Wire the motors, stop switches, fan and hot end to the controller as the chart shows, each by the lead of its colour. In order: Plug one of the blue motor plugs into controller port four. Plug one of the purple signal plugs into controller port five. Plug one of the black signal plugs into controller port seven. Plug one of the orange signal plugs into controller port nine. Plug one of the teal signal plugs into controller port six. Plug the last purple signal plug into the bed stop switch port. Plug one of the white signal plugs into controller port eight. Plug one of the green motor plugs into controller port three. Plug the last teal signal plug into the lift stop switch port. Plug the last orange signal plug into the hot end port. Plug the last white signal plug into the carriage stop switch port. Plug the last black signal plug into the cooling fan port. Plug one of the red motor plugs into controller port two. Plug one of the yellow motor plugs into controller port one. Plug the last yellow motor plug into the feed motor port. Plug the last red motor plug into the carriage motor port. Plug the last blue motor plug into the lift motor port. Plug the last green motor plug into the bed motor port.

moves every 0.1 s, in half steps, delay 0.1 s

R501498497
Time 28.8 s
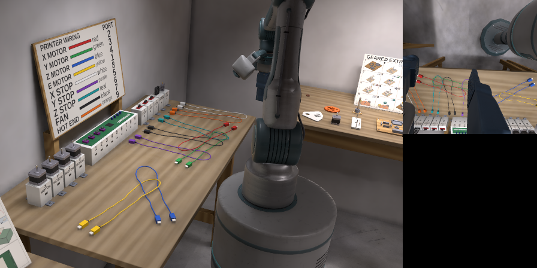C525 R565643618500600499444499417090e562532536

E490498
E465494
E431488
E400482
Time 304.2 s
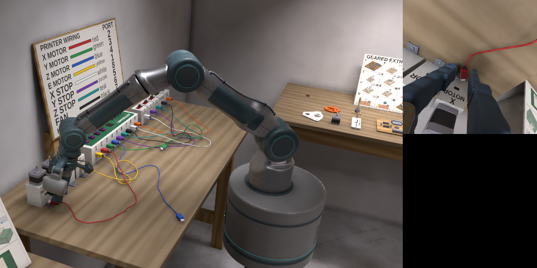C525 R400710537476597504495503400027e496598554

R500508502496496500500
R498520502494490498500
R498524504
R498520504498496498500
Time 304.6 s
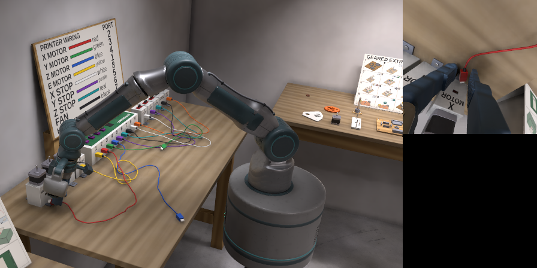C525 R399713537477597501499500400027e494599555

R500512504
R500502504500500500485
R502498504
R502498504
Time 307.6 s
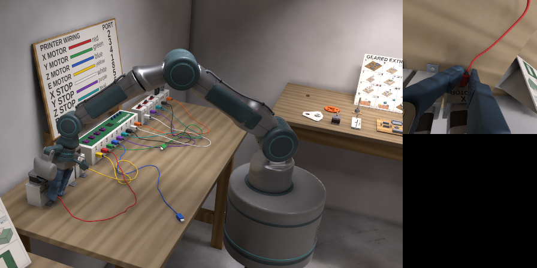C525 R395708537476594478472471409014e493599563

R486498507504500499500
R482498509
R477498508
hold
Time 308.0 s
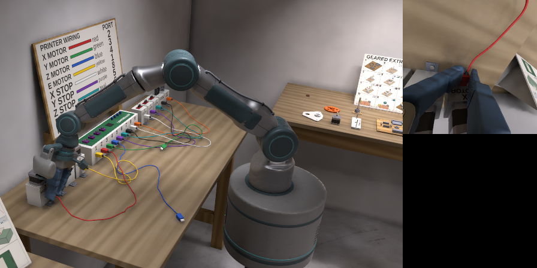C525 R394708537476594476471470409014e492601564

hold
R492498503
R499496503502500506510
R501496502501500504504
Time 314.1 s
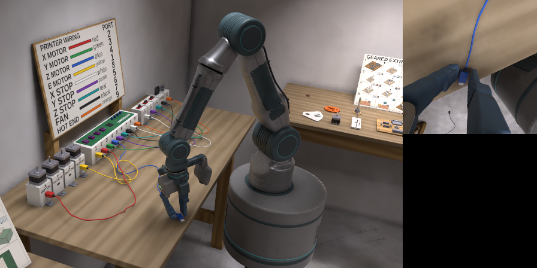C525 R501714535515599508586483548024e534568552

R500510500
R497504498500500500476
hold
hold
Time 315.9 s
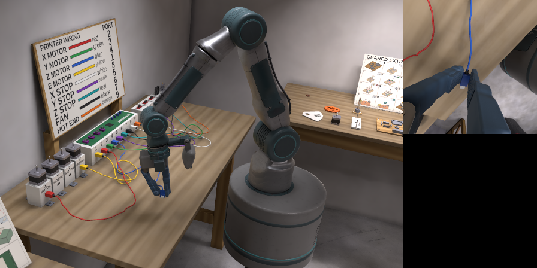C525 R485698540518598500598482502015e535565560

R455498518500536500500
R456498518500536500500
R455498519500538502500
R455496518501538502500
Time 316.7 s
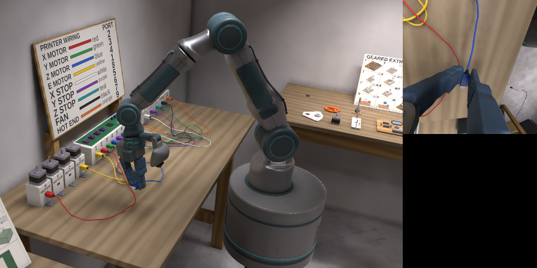C525 R464698547517598490583481448015e524571565

R454496519500536500500
R454498517500538500500
R456498518499538501500
R454498518499538501500
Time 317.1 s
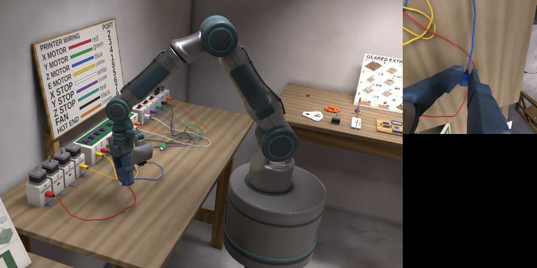C525 R454698550514598486565480427015e518574568

R453496519499538502500
R455498518499538502500
R455496519499536502500
R456496519500536500500
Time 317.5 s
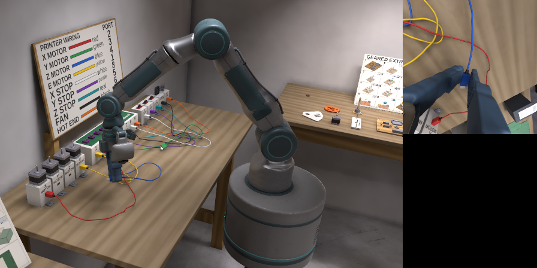C525 R443698554509598482541480411015e514577570

R454496519500538500500
R455498517499538502500
R453496518500538502500
R455496519500538502500
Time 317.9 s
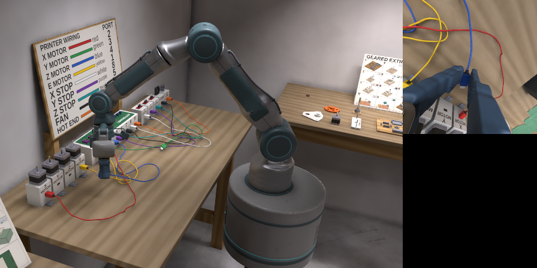C525 R433698558504598480515480403015e509580573

R454498518500538502500
R452500520498538502500
R451504521498536502500
R449514523500532502500
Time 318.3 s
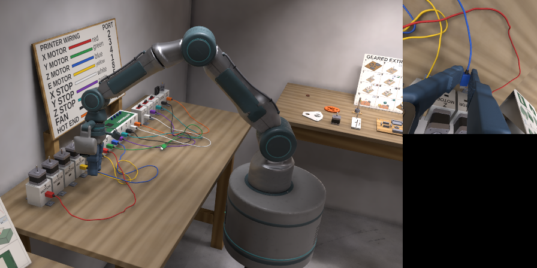C525 R422698562497598479486479403015e505584575

R449526521500528502500
R461536517501516502500
R475534513
R489520506
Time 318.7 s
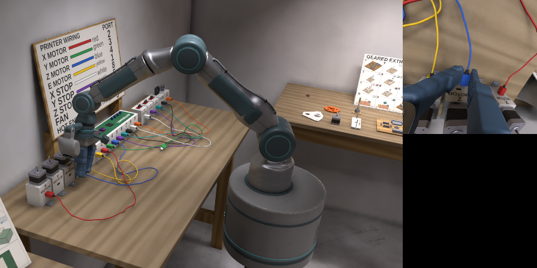C525 R411704566494598480467479408015e498592576

R499504503
hold
hold
R499502503499500498500
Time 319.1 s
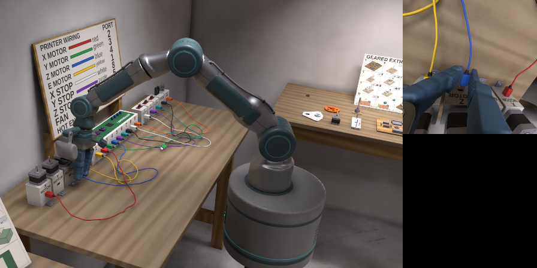C525 R409707567493598481468479408015e496594577

R495506504
R495506504497500499500
R497500503
R493496505502500499500
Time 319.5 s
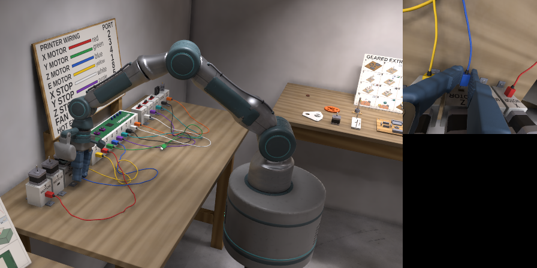C525 R408709567494598480467479408015e494596577

R489496506504500499500
R493498505508500497500
R495498504
R496496501495500504500
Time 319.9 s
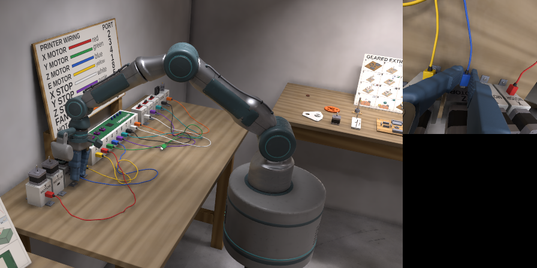C525 R406709568495598483467482407015e493598577

R494496502484500508500
R491496505491500503500
R486498509504500499500
R482498508
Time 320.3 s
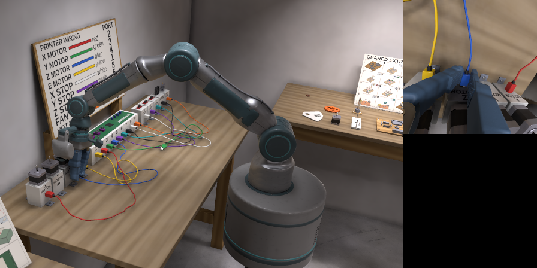C525 R406708568494597477467476409015e493599579

R478498510
R484498508
hold
hold
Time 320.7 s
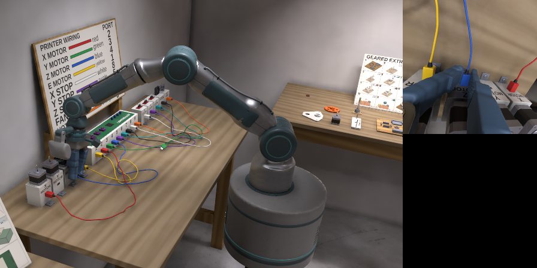C525 R404709568496598479467479408015e491601578

R493498505
R501496502501500504510
R501496502501500504504
R501496502
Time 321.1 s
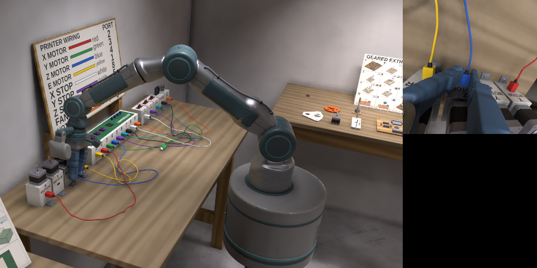C525 R404709568495598480467479408015e492600578

hold
hold
hold
R505494502
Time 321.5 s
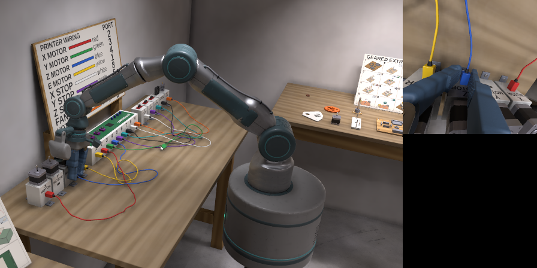C525 R404709568494598480467479408019e492599578

R507482502
R511466502500500500503
R522452501500498500500
R534452505500494500505
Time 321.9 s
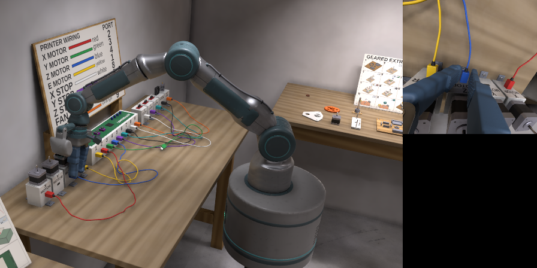C525 R405704569494598480467479408022e494597578

R549466525500482500500
R559482550500470500500
R562494564501464498500
R562498569502462498500
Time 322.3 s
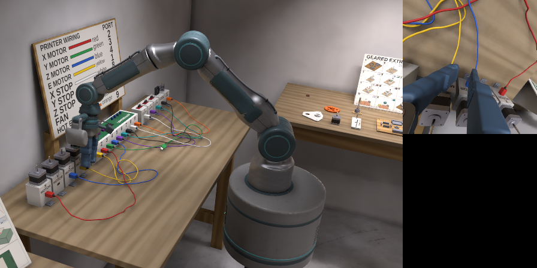C525 R416698576496598479483479404024e501589580

R562498568502460500500
R563498568502460500503
R563496567502462498500
R562498568502462498500
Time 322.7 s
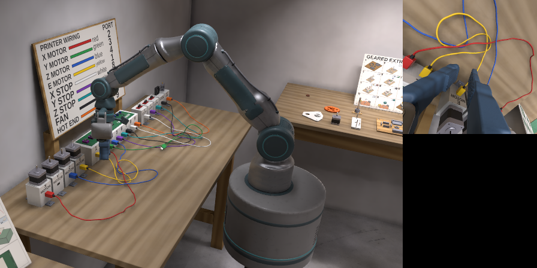C525 R429698590502598480512480403024e506584587

R560498568502462500500
R560498568502462499500
R561498567503462499500
R562498567503460499500
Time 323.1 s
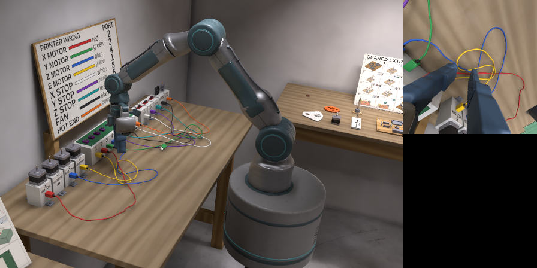C525 R442698605508598482539480410027e512581593

R561498567503460499500
R560498565503462499503
R560498565503462499500
R560498569503462500503
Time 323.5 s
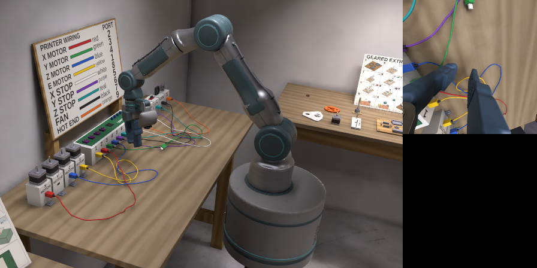C525 R454698620512598486564482425030e517578598

R561498567503462500500
R560498567503462500500
R560500568502460499500
R558502567502462499500
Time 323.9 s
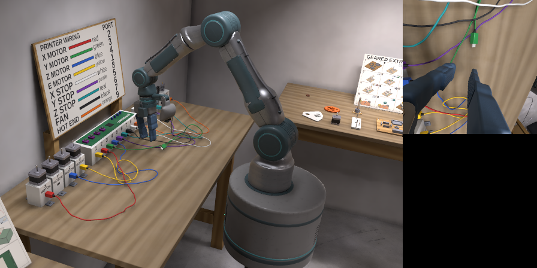C525 R467698635514598490583483447031e523576603

R556508560502464499500
R549512554503468501500
R530508531503480501500
R511500509
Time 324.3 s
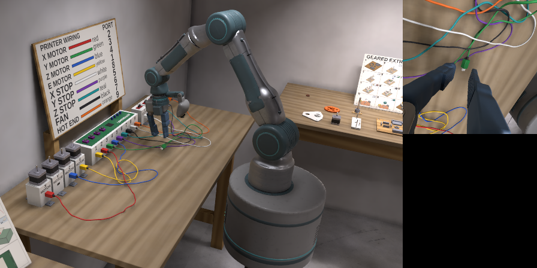C525 R478701648516599494594483469031e527575608

hold
hold
hold
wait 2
R499498496
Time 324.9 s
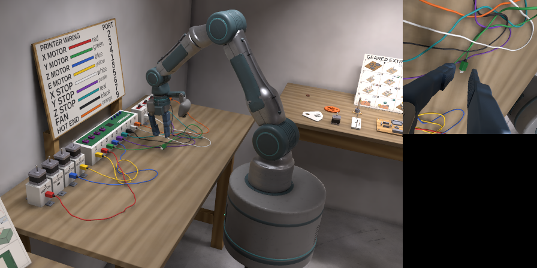C525 R479701648516599495594483470031e528575609

hold
hold
hold
R506510498504504513500
R509520501508506527495
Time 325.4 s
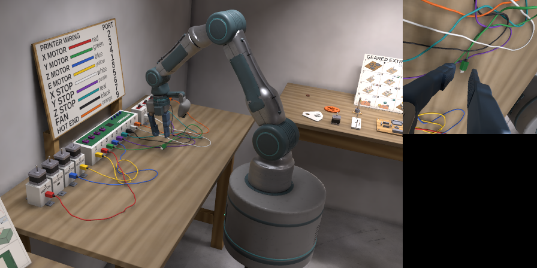C525 R478701648516599495594483470031e527575609

R511522503510506532500
R509522501511506532493
R507528502511506530500
R505532502510506526500
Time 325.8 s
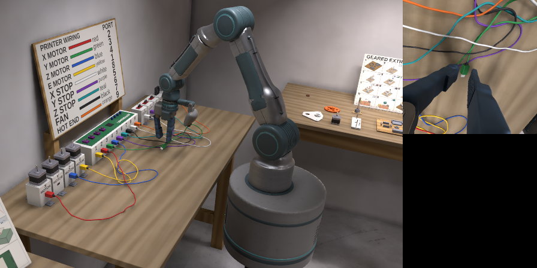C525 R480706649494600502594506466024e534571607

R503532503506504517500
R499528503
R496522500
R496514500502500499489
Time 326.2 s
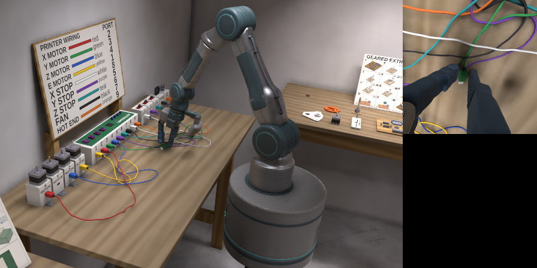C525 R480714650481598507591520463024e534572610

R496506500
R496500500500500500500
R497500499500500500492
R499502498500500500493
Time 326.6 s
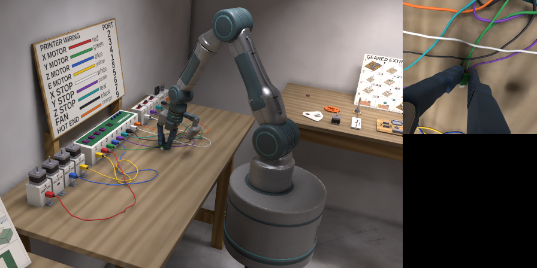C525 R479715650482598507591520463015e532573610

R501502497500500500493
hold
hold
hold
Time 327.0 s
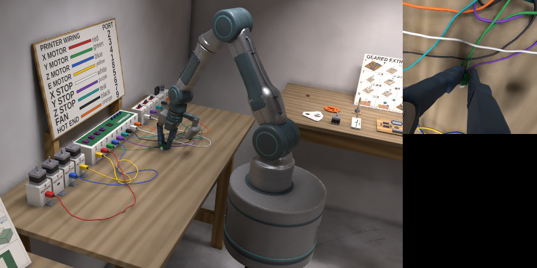C525 R479716650481598508591520463014e532573610

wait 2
R498500490494500490500
R497498482489500478500
R494496474488500470500
R494496468487500468500
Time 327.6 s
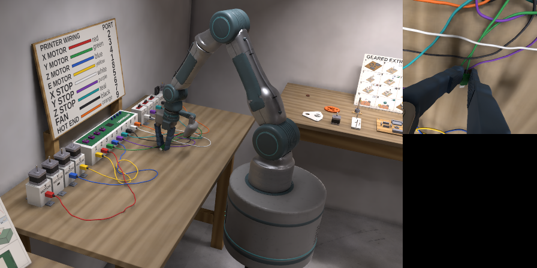C525 R478715648492600503592509463014e530574610

R493496466487500468500
R492496469488500470500
R492498475490500474500
R495500483492500480508
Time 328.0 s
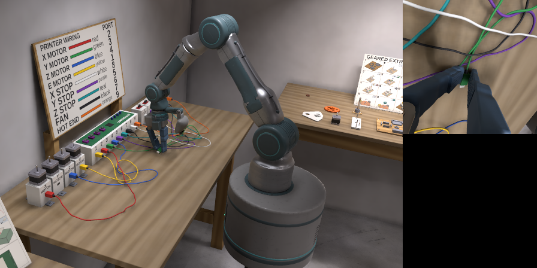C525 R476715641515599494592484463014e522579610

R500502489496500489500
R502504495
R502508495501500504500
R503510497503500507500
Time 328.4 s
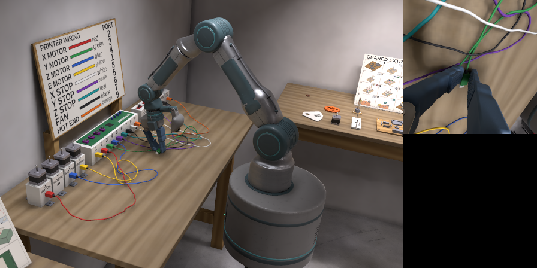C525 R476715640522597491590476464014e517583611

R500510496504500509500
R501510497503500507490
R503510497502500506500
hold
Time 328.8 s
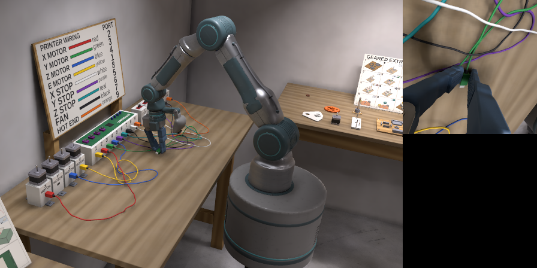C525 R476715640516598493591482463015e519581610

hold
R502508495
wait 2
R503508497500500500509
hold
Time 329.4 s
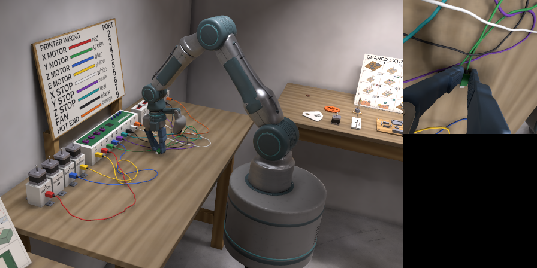C525 R476715640516599494591483463014e520581610

hold
hold
R505506496500500500490
hold
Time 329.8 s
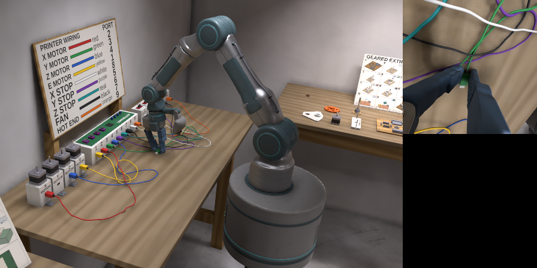C525 R475716640516599494591483463015e519581610

hold
hold
hold
hold
R499496481
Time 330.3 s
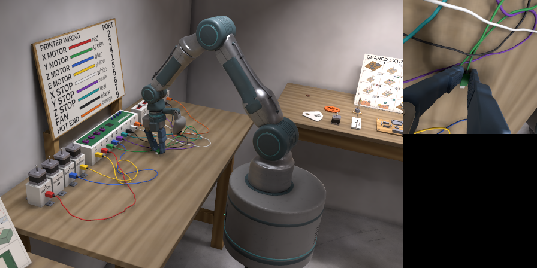C525 R475716640515599494591483463014e519581610

R490486465500502500500
R479472453500504500500
R471464445500506500500
R462454431498510501500
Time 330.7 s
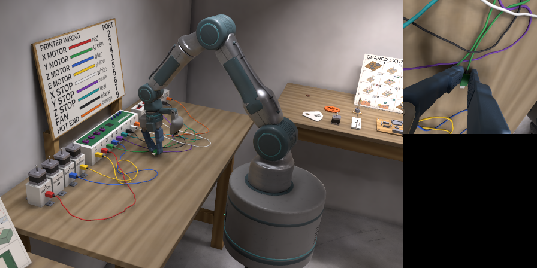C525 R472712633516599494590483461014e519579606

R457450421498512501500
R452452416498514501500
R450460411498518501500
R449470407498520501500
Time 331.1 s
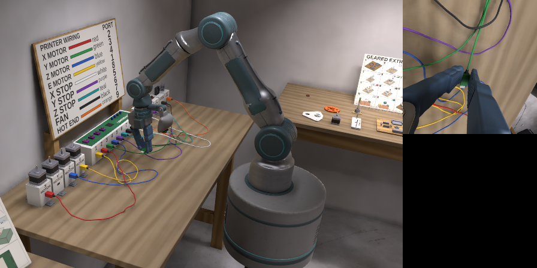C525 R462702616515599492586483452014e520576596

R451480406498520501500
R455488410498520501500
R459492419498518501500
R466494433498514501500
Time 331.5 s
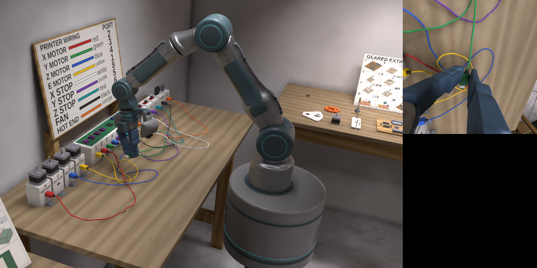C525 R452699596514599490578483440014e517576588

R475496449498512501500
R487496472
hold
hold
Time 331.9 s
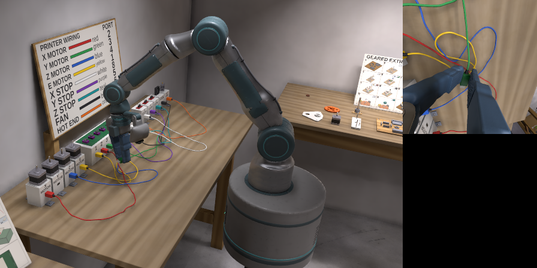C525 R447698587513599489574483435014e514577583

hold
hold
hold
hold
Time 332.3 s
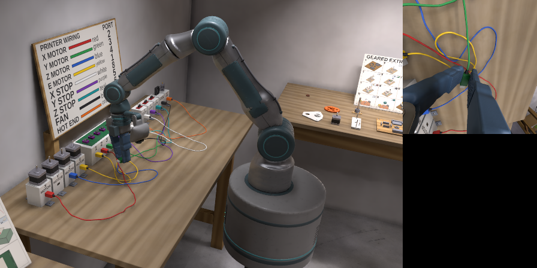C525 R447698587513598489574483435014e514577583

R504498502
hold
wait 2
R484498479500512500500
R464498457500524500500
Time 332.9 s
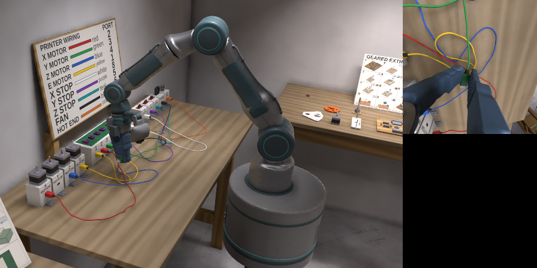C525 R447698587513598489574483435014e514577583

R451500442499530501500
R446500438499534501500
R445498438499536502500
R448500439499536502500
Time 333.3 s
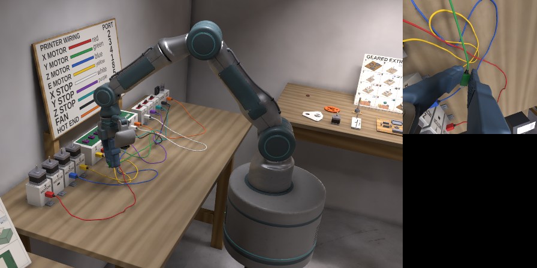C525 R437699576511598486558483420014e509581579

R450500447498536503500
R454502455498536504500
R460500462499534502500
R467502468499528502500
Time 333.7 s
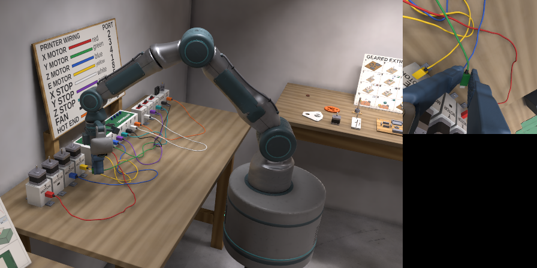C525 R426699564506599484534483408014e504586574

R482500484499516502500
R497498497
hold
hold
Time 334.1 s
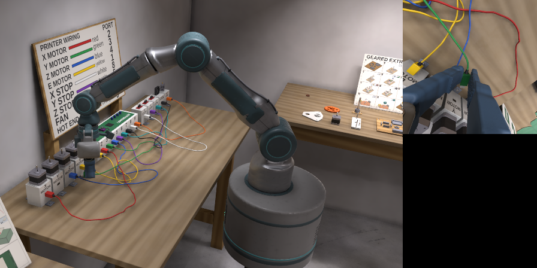C525 R421700560504599484522483404014e501588573

hold
R492504492498516500500
R481508483496530499500
R477510480494536499500
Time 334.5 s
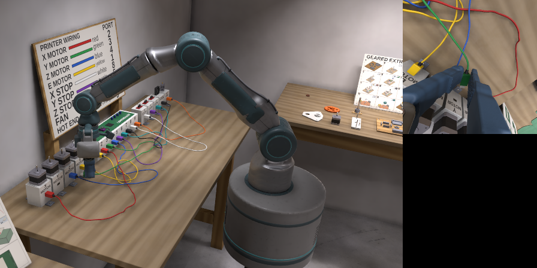C525 R420700560503598483517483403014e501588572

R478510481494536501500
R477510483496534502500
R476510483496534502500
R470512481494536503500
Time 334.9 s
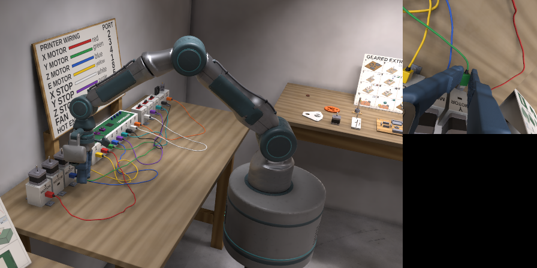C525 R415703555499598480491480403014e498591571

R467512483494534503500
R462510488497522503500
R463506494499510502500
R478502499
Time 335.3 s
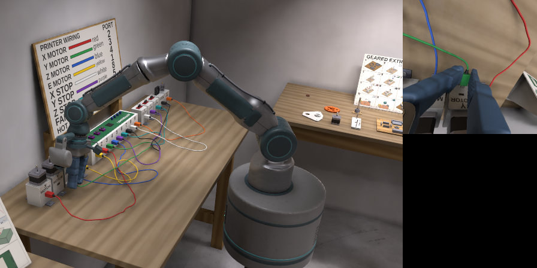C525 R407707552493597478469477408014e495596570

R494498500500502500500
hold
hold
R497500503
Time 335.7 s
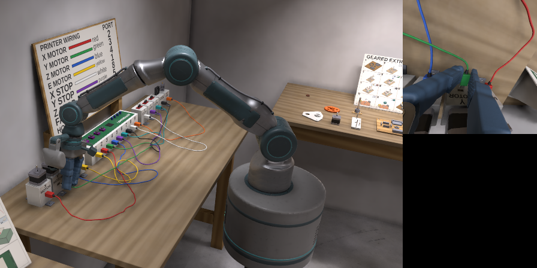C525 R404707551492597478467477408014e493598570

R491502505
R489502506502500499500
R489500506504500499500
R491498505506500498500
